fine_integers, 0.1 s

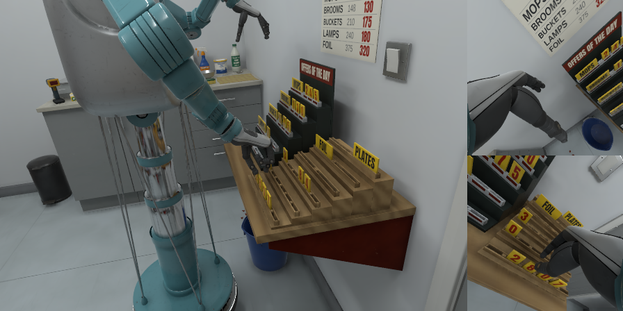R 323 -290 85, 8 0 -100, 99 -11 8, 5, tips 15 32 125, 16 61 126, 7 44 74. L 432 220 398, 0 0 -100, -100 0 0, 96, tips 15 12 123, 21 -106 124, 4 -106 125. Base. Camera 164 -1015 479, 11 90 -42, 98 -16 -9
32262,-28962,8450,22948,20574,955,515,1529,3239,12471,1575,6124,12596,656,4383,7441,43231,22042,39788,22214,-22209,-3,9600,1524,1201,12309,2116,-10567,12424,411,-10621,12529,0,0,0

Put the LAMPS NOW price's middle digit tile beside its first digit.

32162,-29163,6050,22952,20565,953,526,1534,3219,12475,1568,6126,12594,654,4385,7454,43238,22058,39782,22216,-22210,-6,9600,1524,1201,12309,2116,-10567,12424,411,-10621,12529,1,2,0
